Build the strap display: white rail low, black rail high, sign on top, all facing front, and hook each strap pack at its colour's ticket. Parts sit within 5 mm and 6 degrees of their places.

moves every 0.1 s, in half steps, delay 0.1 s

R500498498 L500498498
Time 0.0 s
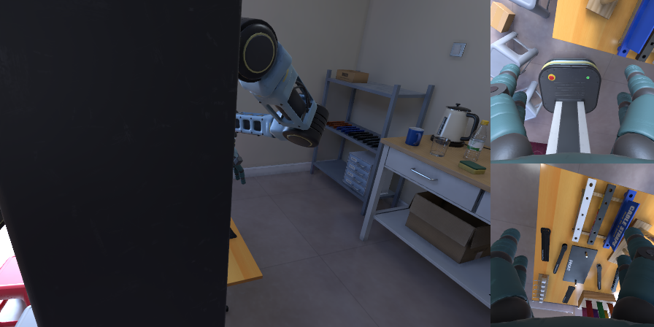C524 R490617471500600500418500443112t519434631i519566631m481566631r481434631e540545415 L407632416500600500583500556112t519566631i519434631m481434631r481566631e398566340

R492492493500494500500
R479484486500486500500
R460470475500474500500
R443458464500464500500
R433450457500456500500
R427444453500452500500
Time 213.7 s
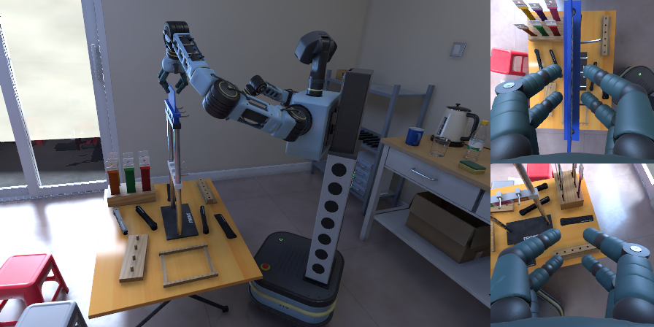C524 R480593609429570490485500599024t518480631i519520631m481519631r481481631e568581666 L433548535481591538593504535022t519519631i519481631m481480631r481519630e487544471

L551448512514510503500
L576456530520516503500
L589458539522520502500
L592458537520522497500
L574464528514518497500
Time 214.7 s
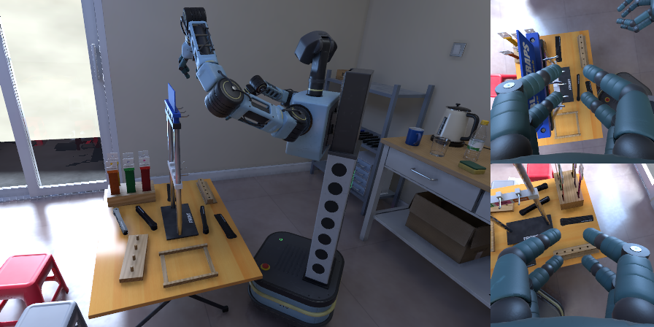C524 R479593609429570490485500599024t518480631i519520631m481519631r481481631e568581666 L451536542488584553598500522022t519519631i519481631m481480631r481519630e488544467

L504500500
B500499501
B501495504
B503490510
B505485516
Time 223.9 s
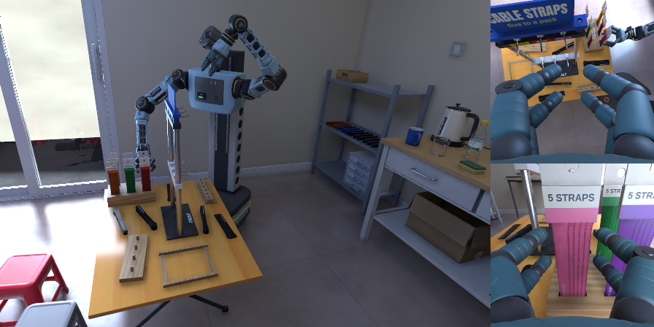C524 R374672604536499407407500464052t519465631i519534631m481534631r481466631e348611701 L462536568446584489479500598022t519519631i519481631m481480631r481519630e537544604

Rt500503500i500496500m500496500r500504500
Rt500510497i500483496m500483496r500517496
Rt500520493i500469488m500469488r500530488
Rt500526490i500462482m500462482r500538482
R500488502
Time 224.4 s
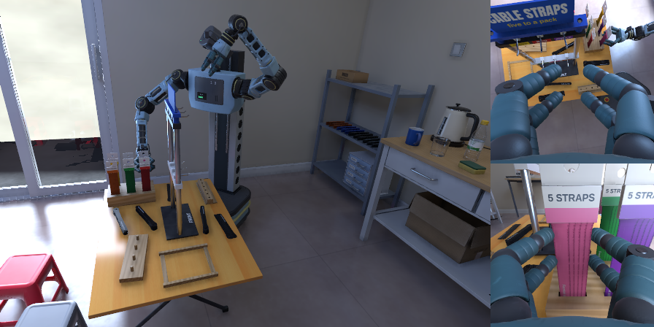C524 R374672604536499407407500464036t519474631i519526631m481526631r481474631e348611701 L462536568446584489479500598022t519519631i519481631m481480631r481519630e537544604

R500468502
R500444502t499523491
R500426502
R504418504
R506418504498500500500
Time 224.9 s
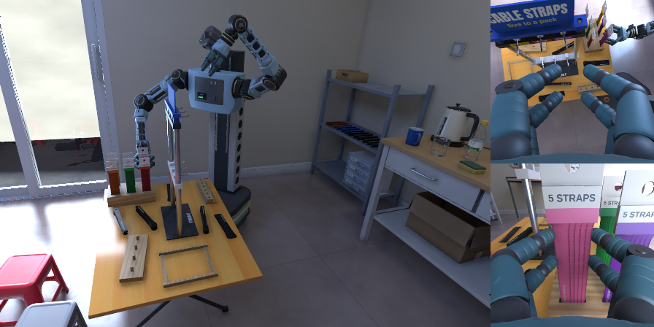C524 R374664605535499406406500465035t518475630i519526631m481526631r481474631e344606706 L462536568446584489480500598022t519519631i519481631m481480631r481519630e537544604

R517428511498506500500
R533444518498514500500
R550454530498522500500
R563450539498528500500
R569446543500528500500
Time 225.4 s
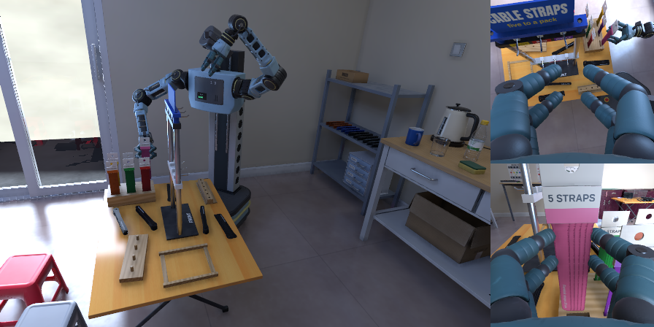C524 R377653607530499405405500470035t518475630i519526631m481526631r481475631e342602712 L462536568446584489480500598022t519519631i519481631m481480631r481519630e537544604

R565448541502526500500e503502536
R552458532502518500500
R533474520
hold
hold
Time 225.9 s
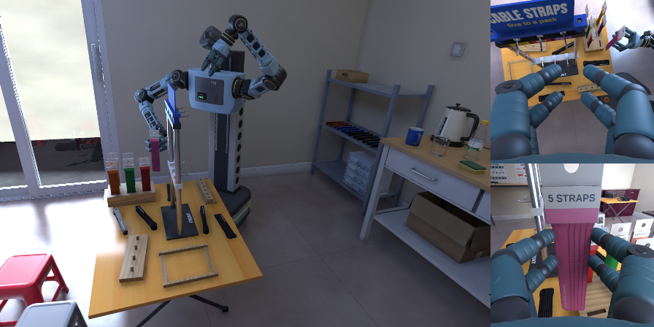C524 R388644613514500401401500486035t518475630i519526631m481526631r481475631e342603720 L462536568446584489480500598022t519519631i519481631m481480631r481519630e537544604

hold
hold
hold
B500501499
B501507495
B502515488
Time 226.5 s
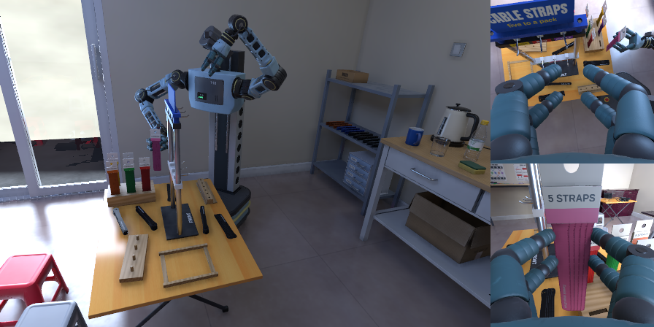C524 R389644614514499401401500486035t518475630i519526631m481526631r481475631e343603720 L461536568446584489480500598022t519519631i519481631m481480631r481519630e537544603

B502524481
B503531475
B504539470
B506546464
B506552458
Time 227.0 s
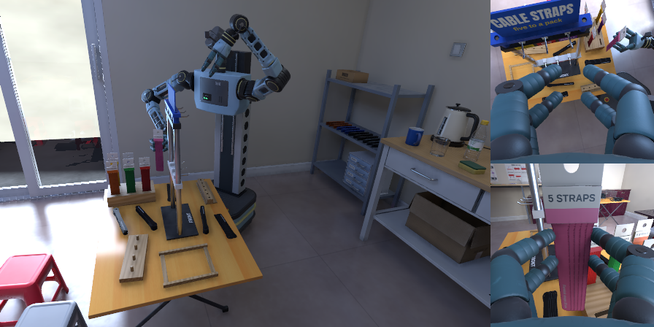C524 R394644612506499400400500494035t518475630i519526631m481526631r481475631e360603722 L463536561446584493488500599022t519519631i519481631m481480631r481519630e542544587

B507557454
B508563450
B509567447
Rt501523492i499463482r499536483 B510570444
Ri499463482m499463482r499536483 B510572442
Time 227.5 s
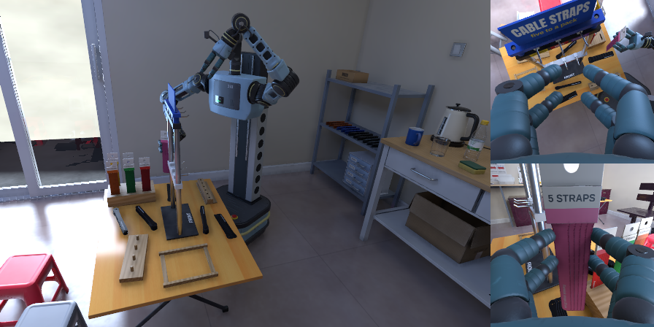C524 R406644607488499401401500512035t518475630i519526631m481526631r481475631e392603721 L465536545445584503505500600022t519519631i519481631m481480631r481519630e547544556

B511575440
B511575440
B510575441
B510573442
B510571443
